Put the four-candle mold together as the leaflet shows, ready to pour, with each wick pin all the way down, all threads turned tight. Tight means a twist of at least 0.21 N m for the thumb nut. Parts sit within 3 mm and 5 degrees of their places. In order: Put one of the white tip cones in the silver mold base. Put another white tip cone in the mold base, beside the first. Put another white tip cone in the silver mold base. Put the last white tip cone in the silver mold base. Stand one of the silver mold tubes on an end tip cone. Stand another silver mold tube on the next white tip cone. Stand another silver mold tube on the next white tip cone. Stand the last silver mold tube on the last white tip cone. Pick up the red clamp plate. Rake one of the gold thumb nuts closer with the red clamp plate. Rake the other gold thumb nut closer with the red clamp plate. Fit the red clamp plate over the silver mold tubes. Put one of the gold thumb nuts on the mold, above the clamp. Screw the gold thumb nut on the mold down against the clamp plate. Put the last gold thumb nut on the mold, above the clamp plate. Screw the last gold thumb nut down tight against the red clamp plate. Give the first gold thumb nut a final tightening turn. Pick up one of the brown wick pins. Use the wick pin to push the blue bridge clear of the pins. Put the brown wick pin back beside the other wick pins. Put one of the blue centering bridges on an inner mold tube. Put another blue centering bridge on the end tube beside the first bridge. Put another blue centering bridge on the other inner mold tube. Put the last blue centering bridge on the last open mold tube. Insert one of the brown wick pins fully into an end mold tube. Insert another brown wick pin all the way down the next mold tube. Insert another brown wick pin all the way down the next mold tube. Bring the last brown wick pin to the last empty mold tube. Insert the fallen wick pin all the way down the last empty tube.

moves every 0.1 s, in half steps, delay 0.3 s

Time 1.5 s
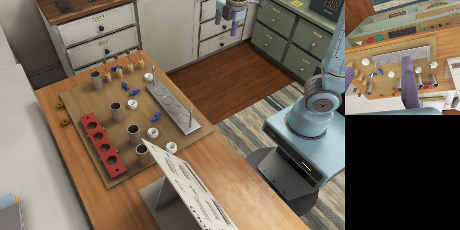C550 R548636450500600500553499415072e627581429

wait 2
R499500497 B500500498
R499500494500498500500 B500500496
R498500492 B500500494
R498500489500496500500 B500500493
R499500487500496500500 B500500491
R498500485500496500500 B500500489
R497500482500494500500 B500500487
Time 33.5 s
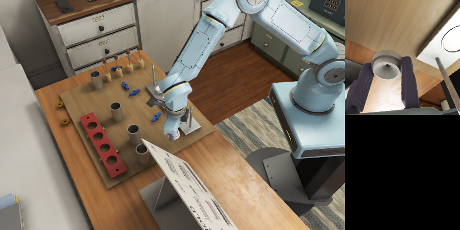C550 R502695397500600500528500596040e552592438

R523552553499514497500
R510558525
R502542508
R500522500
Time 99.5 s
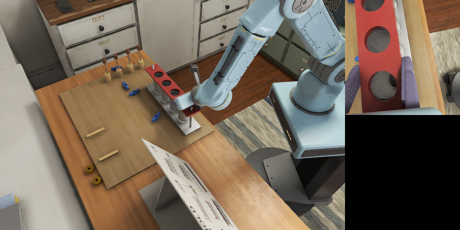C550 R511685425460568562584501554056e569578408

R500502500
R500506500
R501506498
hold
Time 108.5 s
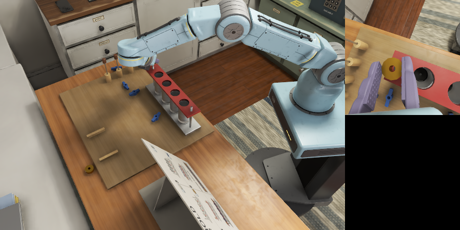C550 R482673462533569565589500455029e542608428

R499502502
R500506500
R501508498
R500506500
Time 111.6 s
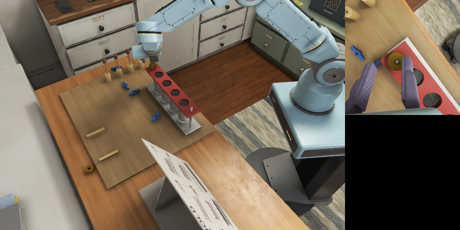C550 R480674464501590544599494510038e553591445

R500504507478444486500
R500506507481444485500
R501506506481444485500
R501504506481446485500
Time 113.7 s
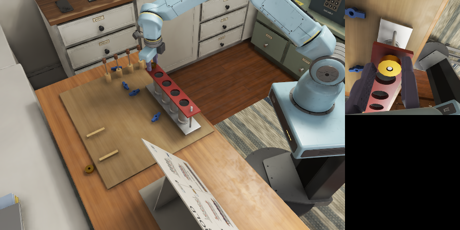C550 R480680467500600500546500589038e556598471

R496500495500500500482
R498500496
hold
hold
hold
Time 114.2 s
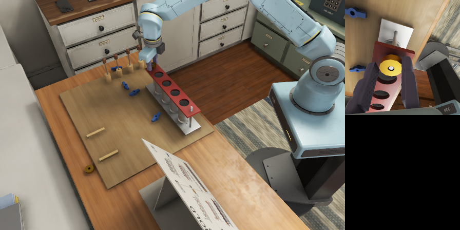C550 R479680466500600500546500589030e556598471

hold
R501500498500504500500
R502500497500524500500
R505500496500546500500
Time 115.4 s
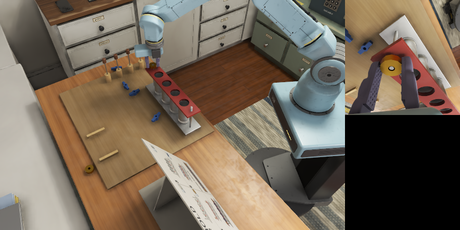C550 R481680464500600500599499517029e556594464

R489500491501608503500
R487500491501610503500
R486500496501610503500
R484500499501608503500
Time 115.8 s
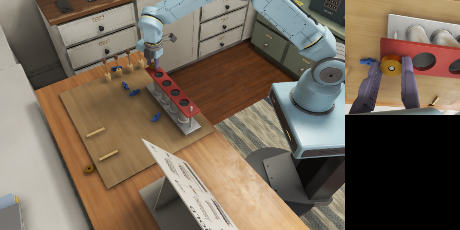C550 R481680460501600500574499432029e554593458

R485500502500610500500
R485500505500610500500
R486500507502608501500
R486500510502610501500
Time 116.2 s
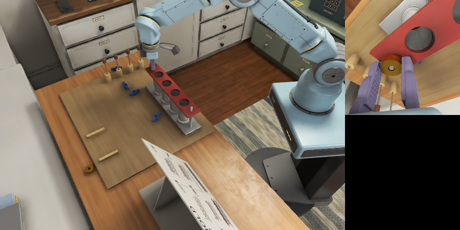C550 R478681459500600500510500401029e552594450

R489500514499610502500
R492500516499608502500
R494500517502610501500
R498500518502610501500
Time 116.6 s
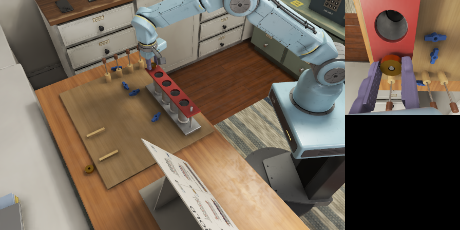C550 R475681460500600500425500433029e549597443

R501500517500610500500
R504500517500610500500
R506500516500612500500
R510500514500610500500
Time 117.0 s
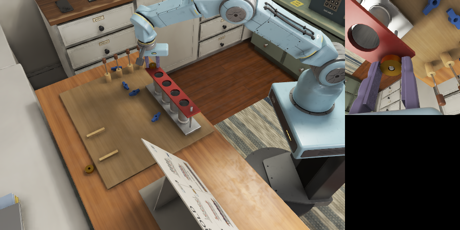C550 R474681463500600500401500510029e546600438

R511500512502610501500
R513500509500610500500
R515500507500610500500
R515500502500610500500
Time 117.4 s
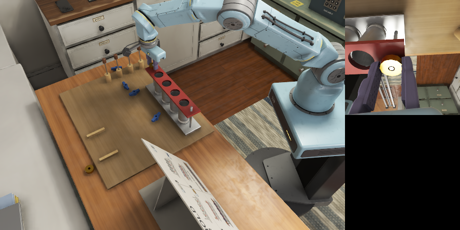C550 R476681465500600500442500581029e545602432

R513500501500596500500
R510500499500572500510
R506500502500544500507
R504500505500518500500
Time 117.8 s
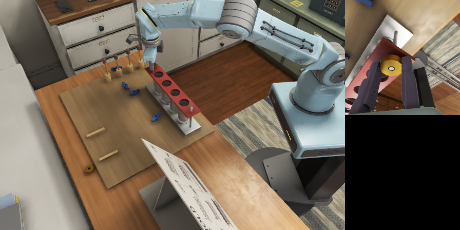C550 R478681466500600500520500598029e544604425

R504500505
hold
R500500500
hold
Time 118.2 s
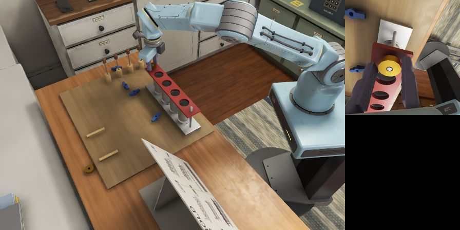C550 R480681467500600500546500589036e543606422

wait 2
R496500500500476500500
R493502500500448500500
R487500501500420500500
R486500500500400500500
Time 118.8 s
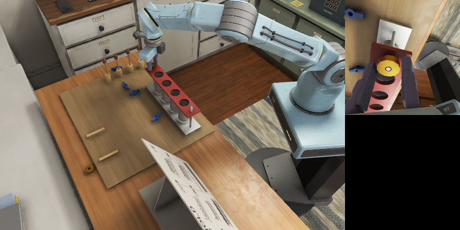C550 R480681467500600500546500589036e543606422

R484498499500390500500
R484500495500388500500
R484500492502388501500
R488500490500388500500
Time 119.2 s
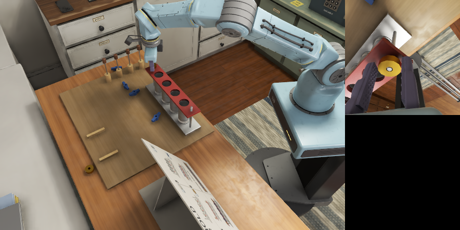C550 R478681467500600500501500600036e544604428

R491498485501388498500
R494500484501388498500
R496500483500390500500
R501500484500388500500
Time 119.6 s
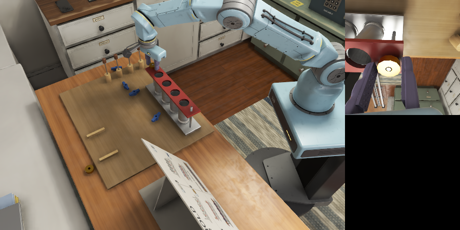C550 R474681465500600500425500567036e545602435

R505500484500388500500
R508500484501388498500
R510500488501390498500
R514500490500390500500
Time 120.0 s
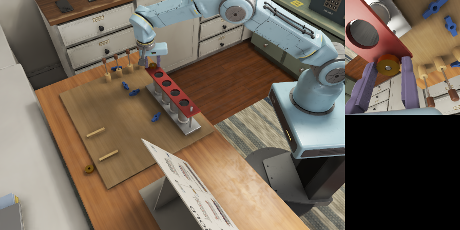C550 R473681462500600500401500487036e547600440

R516502494500388500500
R517500496500388500500
R515500498500390500500
R517500504500390500500
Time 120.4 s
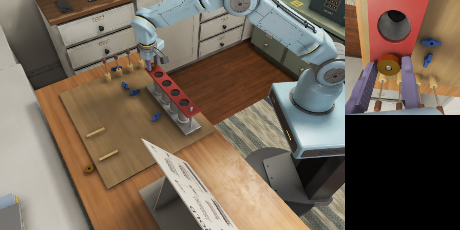C550 R475681459500600500444500417036e549596445

R515500507502388501500
R513500509502392501500
R509500508501412498500
R506500509501438498500
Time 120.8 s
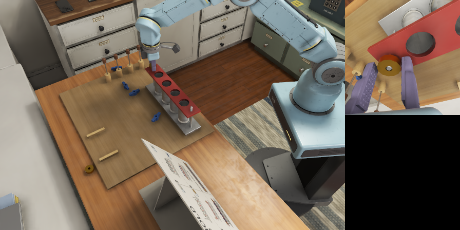C550 R479681458500600500527500404036e553593452

R502500504500468500500
hold
hold
hold
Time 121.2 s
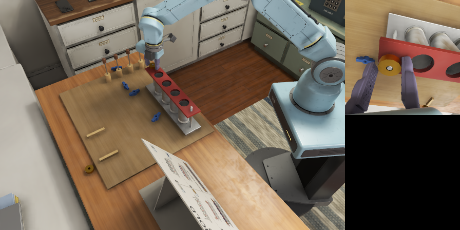C550 R481681461500600501587500450036e555593458

R500500504500490500500
R500500507500480500484
R498500506500486500500
hold
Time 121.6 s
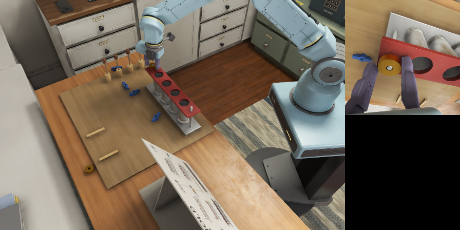C550 R481681461500600500589500454036e555593458

hold
hold
hold
R498500499500504500500
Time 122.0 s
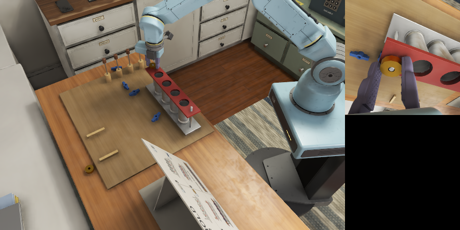C550 R481681462500600500593500463029e555593459

R498500496500524500500
R496500495500548500500
R493500493499578502500
R489500491499602502500
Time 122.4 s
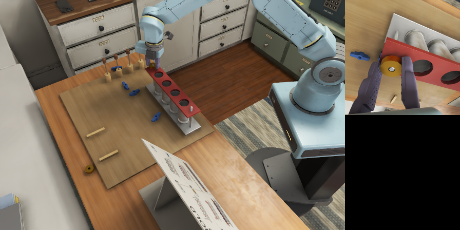C550 R481681462500600500591500459029e555593459

R487500494499612502500
R486500496499614502500
R484500499499614502500
R483500504500614500500
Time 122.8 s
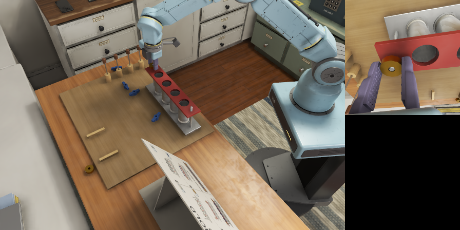C550 R480681460500600500559500419029e554593454

R486500507499612502500
R486500510499614502500
R489500514499614502500e487514482
R490500515499614502500
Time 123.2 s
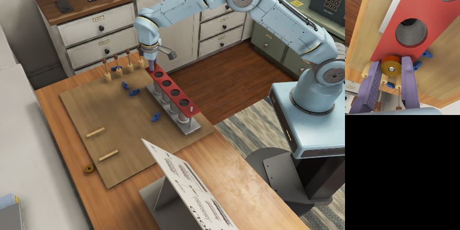C550 R477681459500600500467500406029e550595446

R494500517499614502500
R497500519499614502500
R501500520499612502500
R504500519500614500500
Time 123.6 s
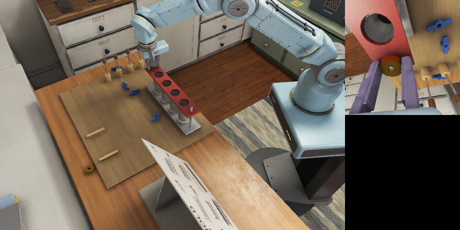C550 R475681461500600500407500463029e548598441

R508500517500614500500
R511500516500612500500
R513500513500614500500
R517500511500616500500
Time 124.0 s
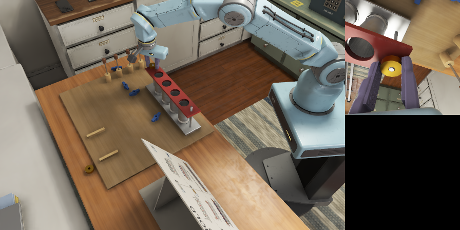C550 R474681463500600500407501537029e546601436

R517500506500614500500
R517500504500610500500
R516500501500588500500
R512500500500564500510
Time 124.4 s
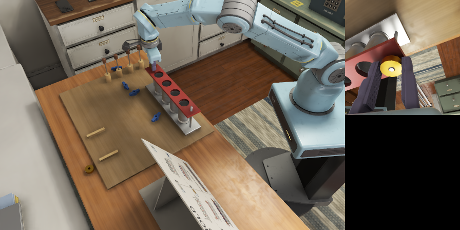C550 R477681466500600500478500597029e544603430

R510500504498534499507
R504500505500506500500
R498500506500478500500
R494500501500452500500
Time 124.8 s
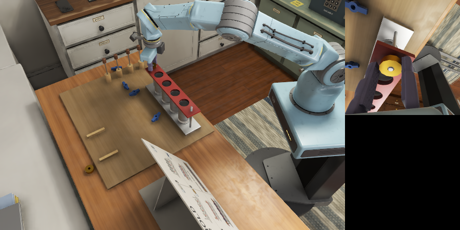C550 R479681466500600500536500593036e544605423

R489500502500422500500
R486500500501400498500
R483500496503390499500
R483500494500388500500
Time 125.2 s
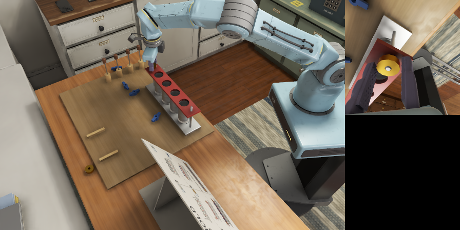C550 R479681467500600500512500599036e544604425

R487498491500388500500
R490500489500390500500
R492500483500390500500
R495500485501390498500
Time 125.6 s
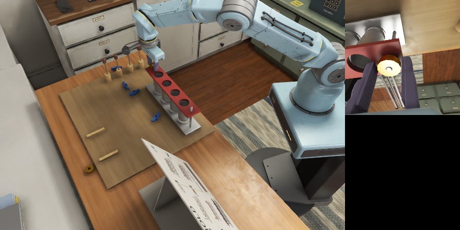C550 R475681466500600500442500581036e545603432

R498500485501386498500
R502500482500388500500
R506500483500390500500
R509500487500390500500
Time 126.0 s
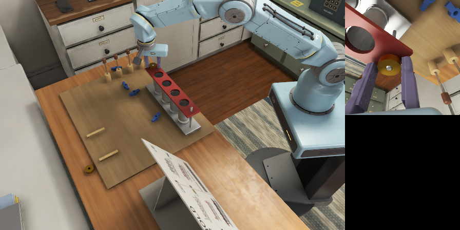C550 R474681463500600500400500499036e546601438

R512500489500388500500
R515500491500388500500
R516498494502388501500
R515500498502388501500
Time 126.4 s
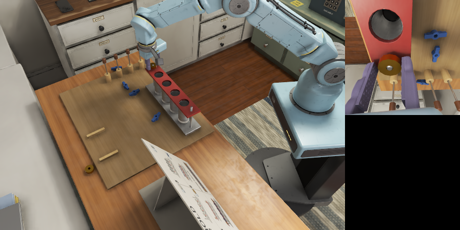C550 R475681460500600500435500424036e548597443

R518502502501390498500
R516500505501388498500
R515498507500388500500
R512500510500392500500
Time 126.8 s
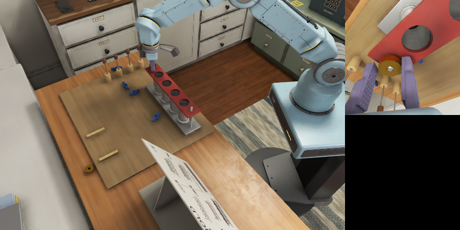C550 R479681459500600500515500401036e552594449

R510502511500412500500
R505500508500436500500
R502500504500466500500
hold
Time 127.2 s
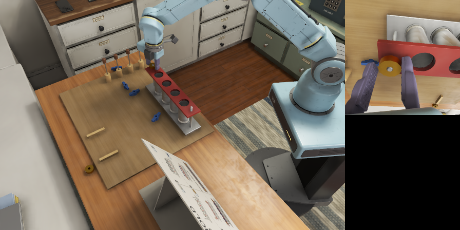C550 R481681460500600500578500437036e555593457

hold
hold
R499498502500488500500
R495498504500476500484
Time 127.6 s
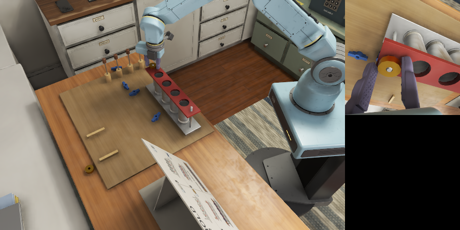C550 R482681461500600500593500463036e555593460

R495500504500482500500
R499500502
hold
hold
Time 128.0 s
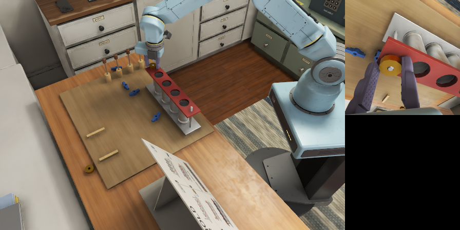C550 R481681462500600500596500473030e555593461

hold
R500500500500504500500
R499500497500524500500
R497500493500550500500
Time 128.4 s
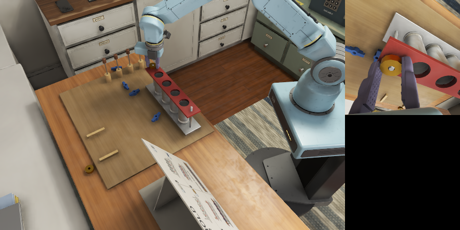C550 R481681462500600500597500474029e555593461

R495500492500576500500
R491500492500596500500
R490500494500606500500
R487500494499610502500
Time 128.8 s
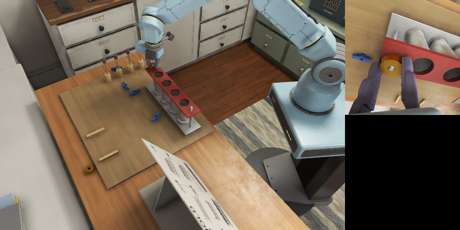C550 R481681461500600500586500449029e555593459

R487500499499612502500
R486500500500612500500
R486500503500612500500
R487500506500612500500
